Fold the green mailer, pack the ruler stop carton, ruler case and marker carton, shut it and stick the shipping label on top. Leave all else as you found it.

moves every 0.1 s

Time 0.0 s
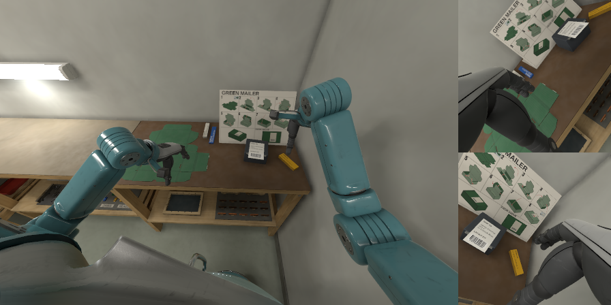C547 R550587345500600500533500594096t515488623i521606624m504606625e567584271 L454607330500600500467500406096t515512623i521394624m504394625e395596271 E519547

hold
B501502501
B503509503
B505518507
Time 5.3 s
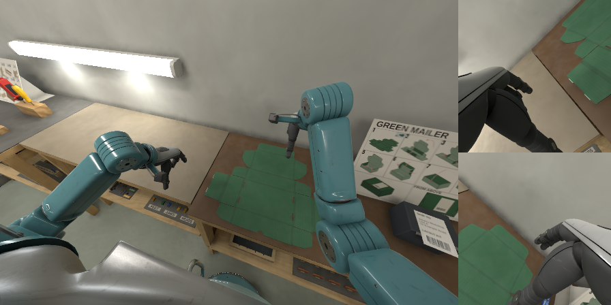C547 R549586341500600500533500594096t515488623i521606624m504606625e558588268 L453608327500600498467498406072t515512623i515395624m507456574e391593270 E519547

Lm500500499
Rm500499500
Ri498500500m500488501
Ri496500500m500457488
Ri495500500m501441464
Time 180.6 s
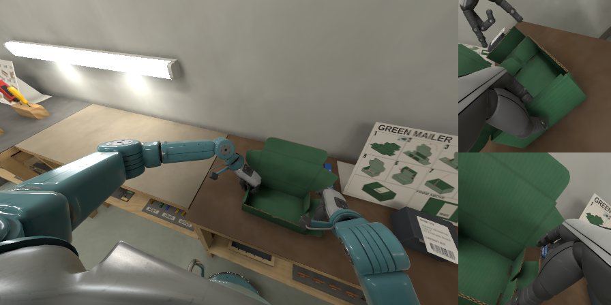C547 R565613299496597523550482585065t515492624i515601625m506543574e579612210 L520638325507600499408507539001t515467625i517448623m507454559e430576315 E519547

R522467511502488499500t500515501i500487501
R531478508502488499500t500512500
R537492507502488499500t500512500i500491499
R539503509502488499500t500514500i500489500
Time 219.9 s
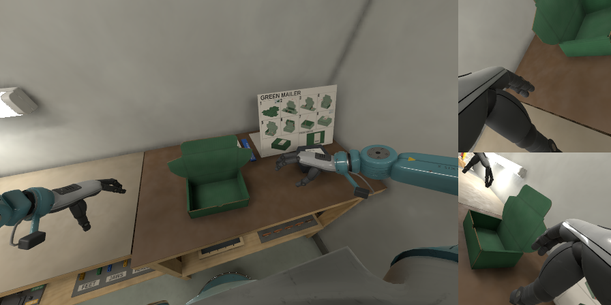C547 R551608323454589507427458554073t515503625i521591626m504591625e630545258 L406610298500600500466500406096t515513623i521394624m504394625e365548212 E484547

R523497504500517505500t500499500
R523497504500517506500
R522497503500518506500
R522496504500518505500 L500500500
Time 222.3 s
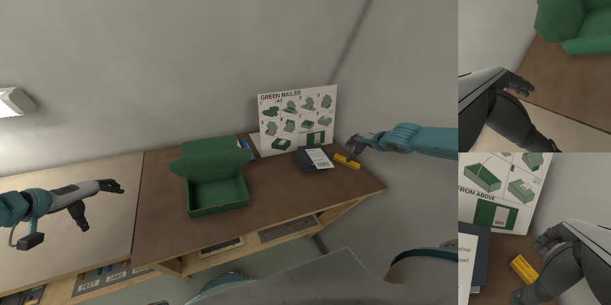C547 R629619360493599511548494588074t515502625i521591625m504591625e627538270 L406610297500600500467500406096t515513623i521394624m504394625e365548212 E484547

R532516520493515496500
R530516519493515496500
R521514514495511497500
R511511509497507497500
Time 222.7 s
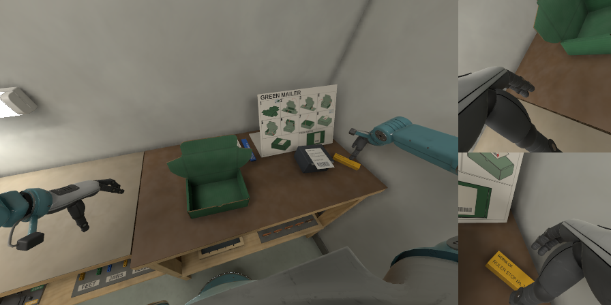C547 R641626367498600501564501577074t515502625i521591625m504591625e622557277 L406610297500600500467500406096t515513623i521394624m504394625e365548212 E484547

R505505504
R501502502500501499500
hold
hold
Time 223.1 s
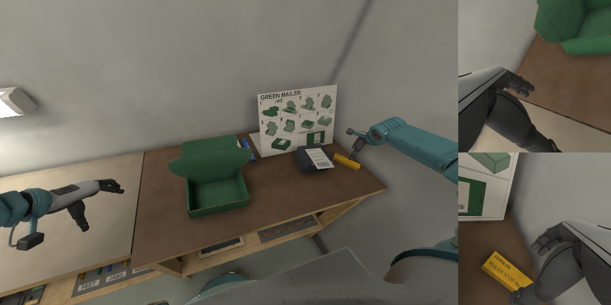C547 R642628368499600500567500575074t515502625i521591625m504591625e621560279 L406610297500600500467500406096t515513623i521394624m504394625e365548212 E484547

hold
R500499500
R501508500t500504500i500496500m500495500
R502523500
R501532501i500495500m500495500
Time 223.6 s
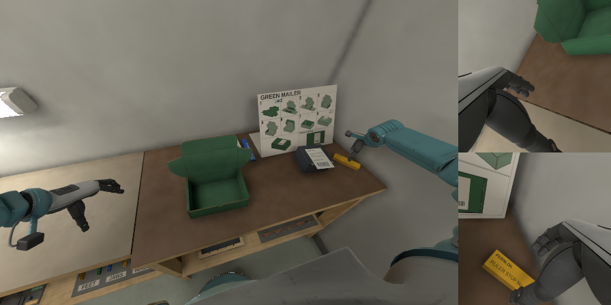C547 R643632368500600500567500575068t515505625i521589625m504587625e620563280 L406610297500600500467500406096t515513623i521394624m504394625e365548212 E484547

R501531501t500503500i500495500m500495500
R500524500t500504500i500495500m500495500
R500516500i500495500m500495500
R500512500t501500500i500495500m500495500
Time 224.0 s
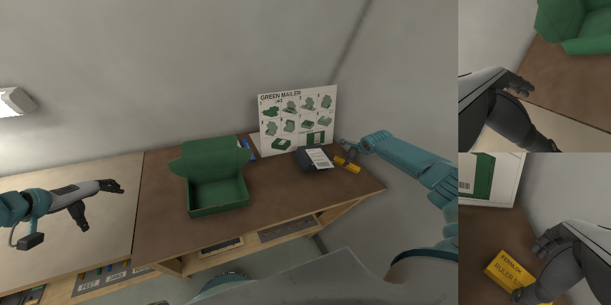C547 R643641368499600500566500575063t514505624i521583625m505582626e616569282 L406610298500600500467500406096t515513623i521394624m504394625e365548212 E484547

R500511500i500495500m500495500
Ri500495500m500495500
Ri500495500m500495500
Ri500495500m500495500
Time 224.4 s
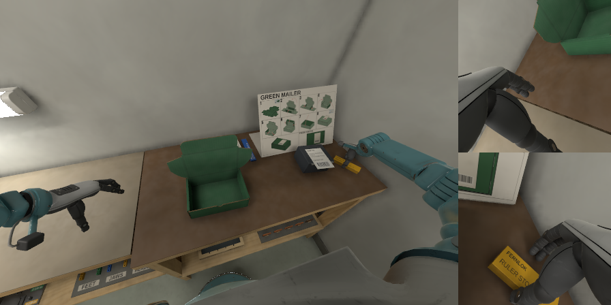C547 R643643368500600500566500575058t515504624i521577626m505576625e615570282 L406610297500600500467500406096t515513623i521394624m504394625e365548212 E484547

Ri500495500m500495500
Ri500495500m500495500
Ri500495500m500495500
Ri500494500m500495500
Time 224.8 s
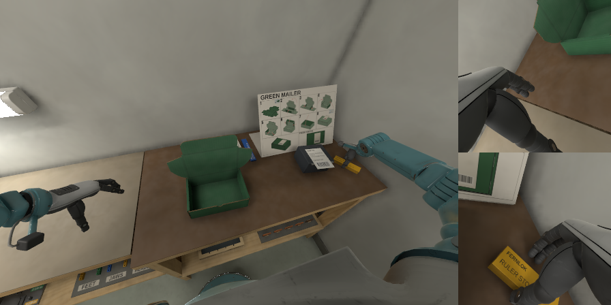C547 R643643368500600500566500575052t515504624i521572626m505570625e615570282 L406610297500600500467500406096t515513623i521394624m504394625e365548212 E484547

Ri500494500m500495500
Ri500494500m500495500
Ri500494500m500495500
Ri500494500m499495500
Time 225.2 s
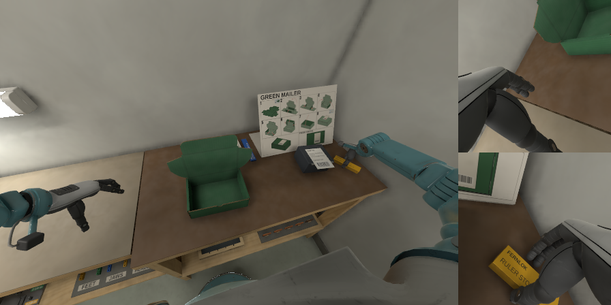C547 R643643368500600500566500575045t515504624i521566626m505564625e615570282 L406610297500600500467500406096t515513623i521394624m504394625e365548212 E484547

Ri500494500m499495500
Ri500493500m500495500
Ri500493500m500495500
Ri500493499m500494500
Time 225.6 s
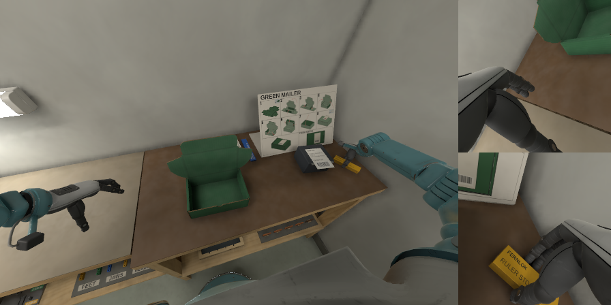C547 R643643368500600500566500575039t515505624i521559626m504558626e615570282 L406610297500600500467500406096t515513623i521394624m504394625e365548212 E484547

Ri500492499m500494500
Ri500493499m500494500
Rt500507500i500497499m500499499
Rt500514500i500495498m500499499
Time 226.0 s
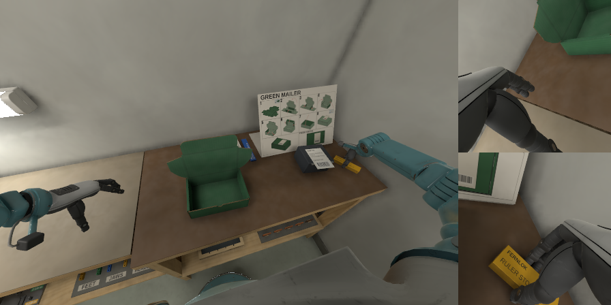C547 R643643368500600500566500575032t515505624i521552626m504552625e615570282 L406610297500600500467500406096t515513623i521394624m504394625e365548212 E484547

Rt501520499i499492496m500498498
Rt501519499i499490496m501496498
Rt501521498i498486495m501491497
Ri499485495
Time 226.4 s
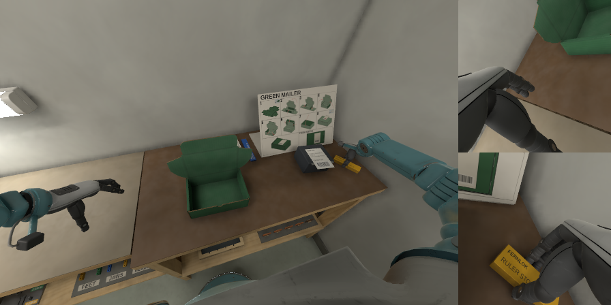C547 R643643368500600500566500575029t515509625i520552626m505552625e615570282 L406610297500600500467500406096t515513623i521394624m504394625e365548212 E484547

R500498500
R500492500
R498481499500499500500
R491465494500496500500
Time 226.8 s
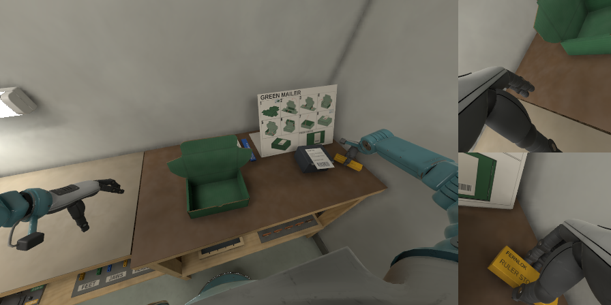C547 R642638367500600500566500576028t514508625i524551626m505552626e617567281 L406610297500600500467500406096t515513623i521394624m504394625e365548212 E484547

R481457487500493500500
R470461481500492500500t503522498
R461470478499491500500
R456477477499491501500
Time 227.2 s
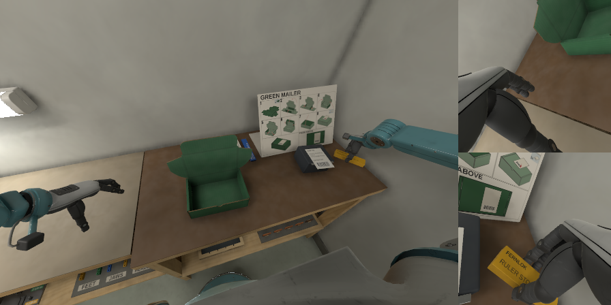C547 R628623360501600501556499583028t515508625i524551626m505552626e626549273 L406610297500600500467500406096t515513623i521394624m504394625e365548212 E484547

R453482476499491501500
R452485476499492501500
R451488477499492501500t504522498
R450490478499491501500
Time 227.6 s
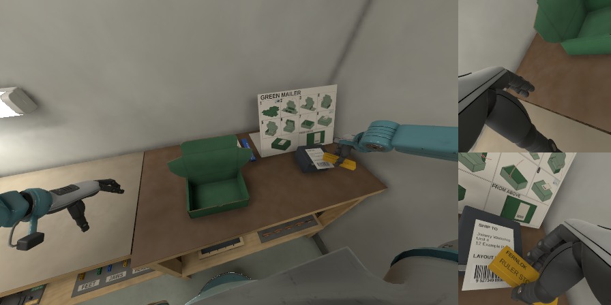C547 R608617350500600500545500589028t516508625i524551626m505551626e627536270 L406610297500600500467500406096t515513623i521394624m504394625e365548212 E484547

R449492479499491501500
R449493481500492500500
R449494482500492500500
R449495483499491501500
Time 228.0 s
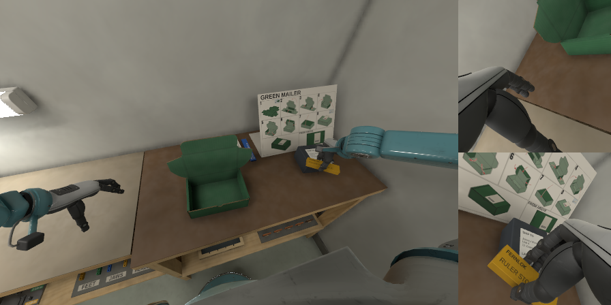C547 R586614342501600500534499594028t517508625i524551626m505551626e627538271 L406610297500600500467500406096t515513623i521394624m504394625e365548212 E484547

R448496484499491501500
R447497484500492500500e491545511
R447497485500492500500e485547515
R447498487500491500500
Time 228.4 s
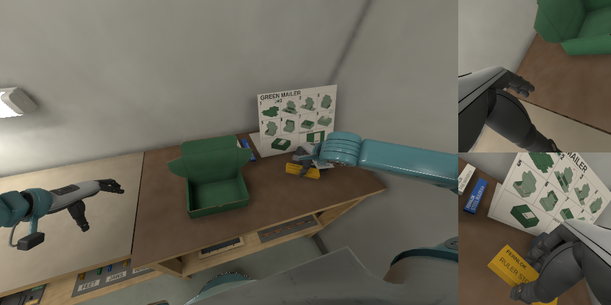C547 R563613336500600500522500598028t517508625i524551626m505551626e623556275 L406611298500600500467500406096t515513623i521394624m504394625e365548212 E484547

R447499487499491500500
R447499488499491500500
R446500489500492500500
R446501490500492501500
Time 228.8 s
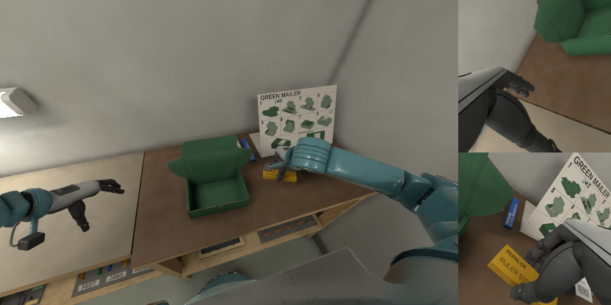C547 R540613331500600500509500600028t517508625i524551626m505551626e609576285 L406611297500600500467500406096t515513623i521394624m504394625e365548212 E484547

R446502491500491501500
R446502493500491500500
R446503493500492500500e452519521
R446504494500492500500e453514519
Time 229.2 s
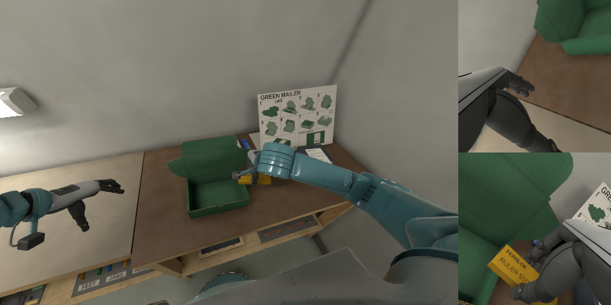C547 R517614328500600500497500600028t517508625i524551626m505551626e589587294 L406610297500600500467500406096t515513623i521394624m504394625e365548212 E484547

R446505496500492500500e454511514
R446506497500491501500e454509510
R447510498500491501500e458507507
R451517500500491501500e463506504
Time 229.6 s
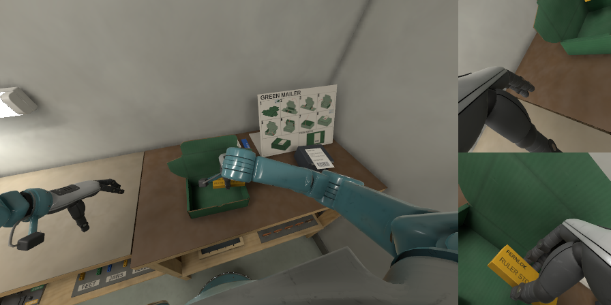C547 R494617328500600500484500599028t517508625i524551626m505551626e570592299 L406610297500600500467500406096t515513623i521394624m504394625e365548212 E484547

R461518500500493501500e472504501
R480511500500496501500
Rt503522498i496486494
R501500500
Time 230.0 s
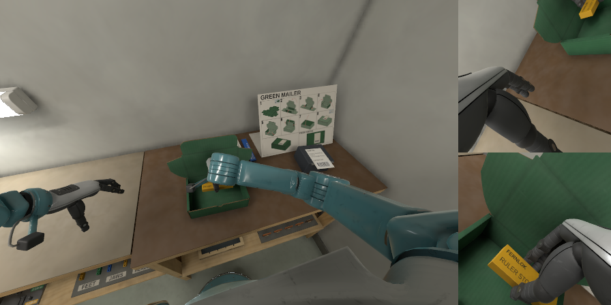C547 R486621328500600500479500598028t517508625i522551626m505551626e562593299 L406610297500600500467500406096t515513623i521394624m504394625e365548212 E484547

hold
R500505500
R500516501
R500526501
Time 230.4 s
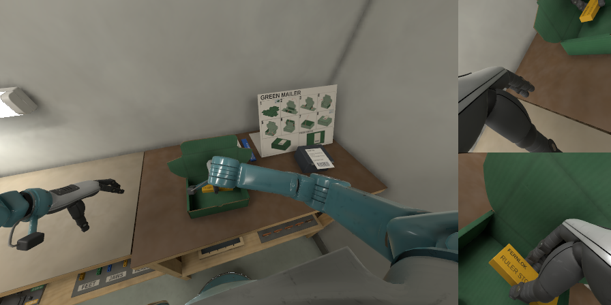C547 R486626328500600500479500598028t518508625i521552626m505550625e563594298 L406610297500600500467500406096t515513623i521394624m504394625e365548212 E484547

R501529500t500522497i499486494
R500530499
R500530500
R500526500
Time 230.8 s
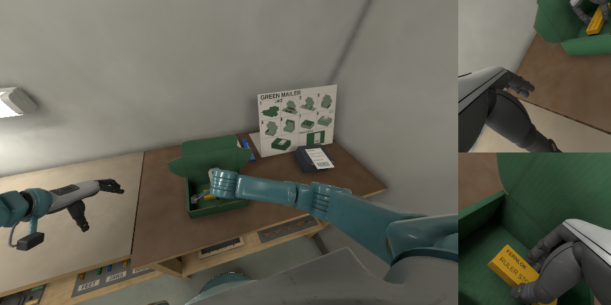C547 R486639328500600500479500598028t517507624i524551626m505550625e564597294 L406610297500600500467500406096t515513623i521394624m504394625e365548212 E484547

R500518500
R500509500
R500504500
hold
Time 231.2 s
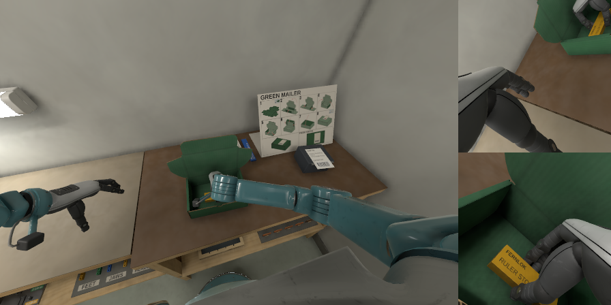C547 R486643328500600500479500598028t517507624i524550626m505550625e565599292 L406610297500600500467500406096t515513623i521394624m504394625e365548212 E484547

hold
R500499498t501520499i496489495m500495497
R501500496t500508500i498495498m500498499e501498502
R501500495t500499500i501500500m500501500
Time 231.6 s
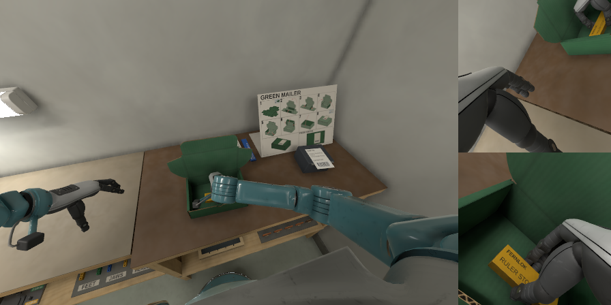C547 R486643327500600500479500598029t517506624i522551626m505551625e565598293 L406610297500600500467500406096t515513623i521394624m504394625e365548212 E484547

R501498496t500499500i502501500
R500491497t500498500i501502500m500502500
R500483499t500498500i500502500m500502500
R500474500t500497500i500505500m500505500
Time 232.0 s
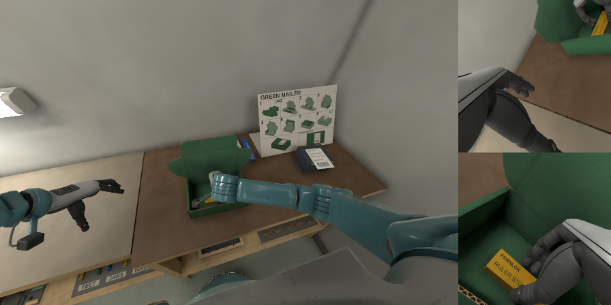C547 R486638326500600500479500598034t517504624i524553626m505553626e565598293 L406610297500600500467500406096t515513623i521394624m504394625e365548212 E484547

R500469500500500499500t499496500i500515500m500512500
R500467500t499494499i500522500m500524500
R500469500t499498500i500522500m500519500
R500480500t499502500i498515499m500514499
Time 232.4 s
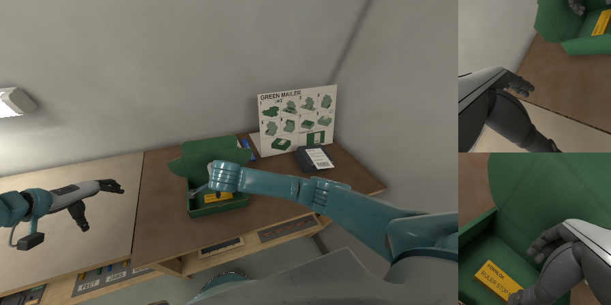C547 R487624326500600500479500598061t516499624i524575626m505574626e563595297 L406610297500600500467500406096t515513623i521394624m504394625e365548212 E484547

Rt499505500i497508499m500508499
Rt500506501
Rt500505500i499501500
Rt500505500
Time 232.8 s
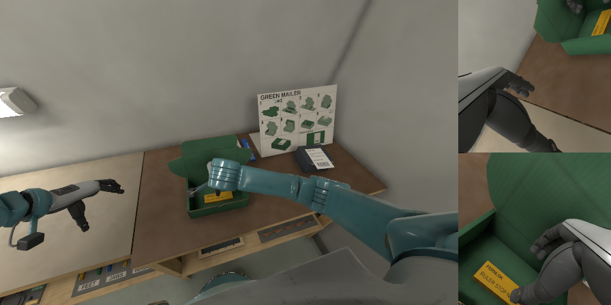C547 R487624326500600500479500598059t515506624i521580625m505580625e563595297 L406610297500600500467500406096t515513623i521394624m504394625e365548212 E484547

Rt500505500m499501501
Rt500505500
Rt500505500
R506494502500497500500t500504500
R519482504500491500500t500503500e525488508
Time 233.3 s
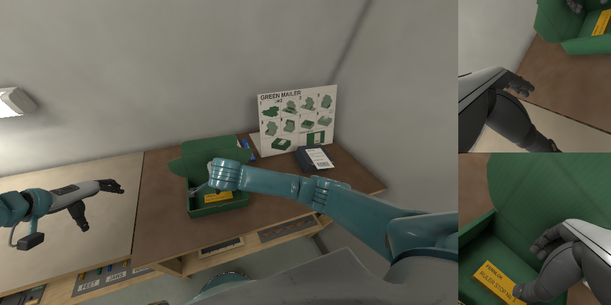C547 R488623326500600500477500597054t515512624i521580625m504581626e564594298 L406610297500600500467500406096t515513623i521394624m504394625e365548212 E484547

R532476506500487500500e541481508
R540480507500486500500e551480502
R544487508500485500500e557478495
R546491508499485500500
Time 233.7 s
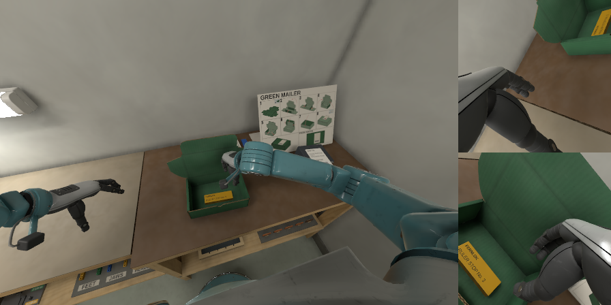C547 R503615329500600500458500591052t515513624i521580625m504581626e584586298 L406611297500600500467500406096t515513623i521394624m504394625e365548212 E484547

R547493509499485500500
R547495509500485500500
R547495509500485500500
R547496508499485500500
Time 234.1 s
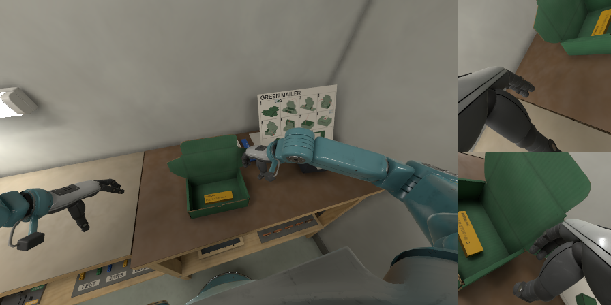C547 R523612332500600500438500579052t515513624i521580625m504581626e608572290 L406611297500600500467500406096t515513623i521394624m504394625e365548212 E484547

R547497509499486500500
R547498509500486500500
R539497508500488500500
R520498504
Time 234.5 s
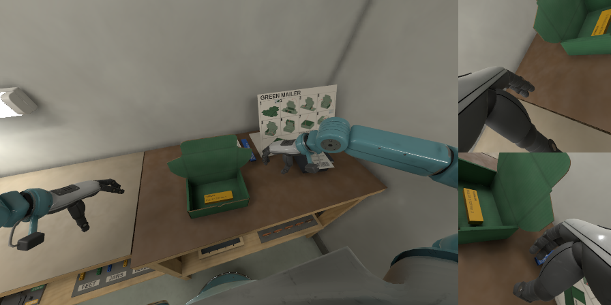C547 R542611336500600500424500565052t515513624i521580625m504581626e621556280 L406611297500600500467500406096t515513623i521394624m504394625e365548212 E484547

R505500501500498500500
hold
hold
B499498504
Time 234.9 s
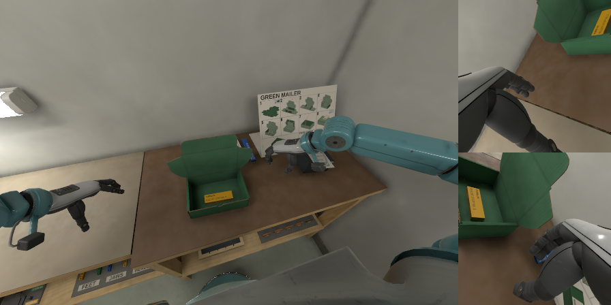C547 R544611336500600500423500563052t515513624i521580625m504581626e622555280 L406611297500600500467500406096t515513623i521394624m504394625e365548212 E484547

B497490517
B494479535
B491471549
R502500500 B490467556
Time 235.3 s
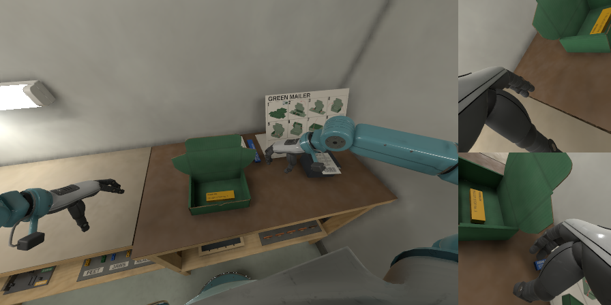C547 R544611336501600500423500563052t515513624i521580625m504581626e622555280 L406611297500600500467500406096t515513623i521394624m504394625e365548212 E484547

B491468555
B492473545
B495483529
hold
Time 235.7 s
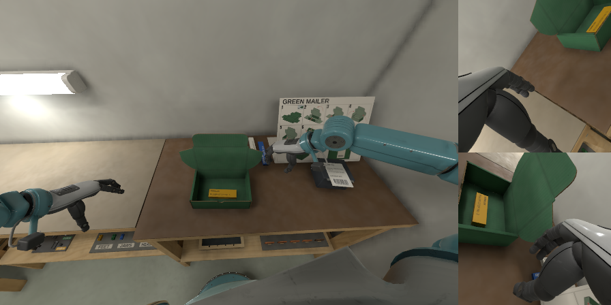C547 R544611336500600500423500563052t515513624i521580625m504581626e621555280 L406610297500600500467500406096t515513623i521394624m504394625e364548212 E484547

hold
R508505507501493499500 B500500500
R520510514503486499500
R518514524504483499500
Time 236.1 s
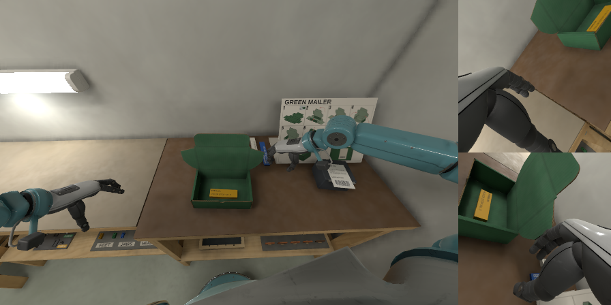C547 R548613339501600502417500555052t515513624i521580625m504581626e622555279 L406611298500600500467500406096t515513623i521394624m504394625e365548212 E484547

R507517531503483499500
R496516530503483499500
R494514527504483499500
R494513524504483499500
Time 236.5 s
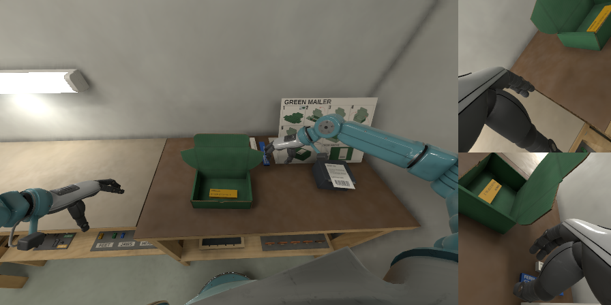C547 R549619351501600507405499533052t515513624i521580625m504581626e615564286 L406611297500600500467500406096t515513623i521394624m504394625e365548212 E484547

R493512524504483498500
R490513525504483498500
R488513525504483499500
R488511522503487499500
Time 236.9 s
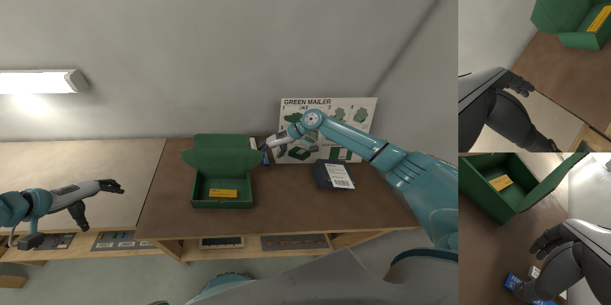C547 R544625362500599512400499508052t515513624i521580625m504581626e603571296 L406611297500600500467500406096t515513623i521394624m504394625e365548212 E484547

R490509519502491499500
R494505511502495499500
hold
hold
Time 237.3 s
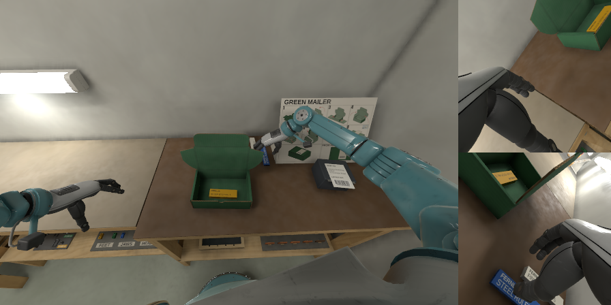C547 R542627367500599514400500499052t515513624i521580625m504581626e596573300 L406611297500600500467500406096t515513623i521394624m504394625e365548212 E484547

hold
R501516502
R502531504
R501534503
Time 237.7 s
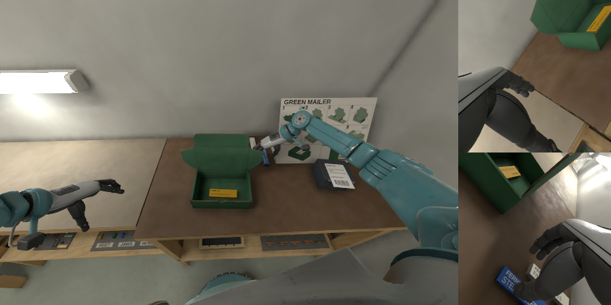C547 R542634368500599514400500499052t515513624i521580625m504581626e594575301 L406611297500600500467500406096t515513623i521394624m504394625e365548212 E484547

R500527501
R500520500
R500513500
R500506500
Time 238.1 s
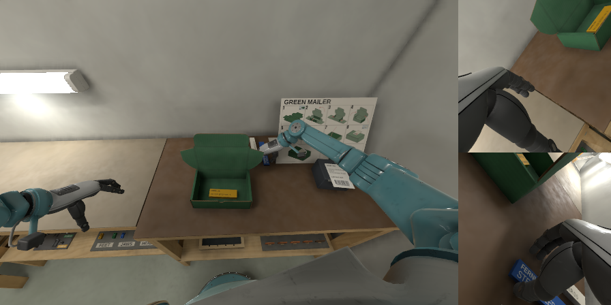C547 R542643368500599514400500499052t515513624i521580625m504581626e590579300 L406611297500600500467500406096t515513623i521394624m504394625e365548212 E484547

hold
hold
Rt500502500i500497500m501496499
Rt500505500i500495500m501494499
hold
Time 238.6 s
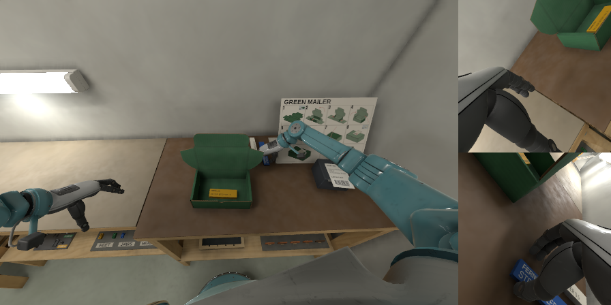C547 R542643368500599514400500499048t515514624i521578625m504578625e590579300 L406611297500600500467500406096t515513623i521394624m504394625e365548212 E484547

Rt500504500i500495500m500495500
Rt500504500i500495500m500496500
Rt500504500m500496500
Rt500504500i500495500m500496500
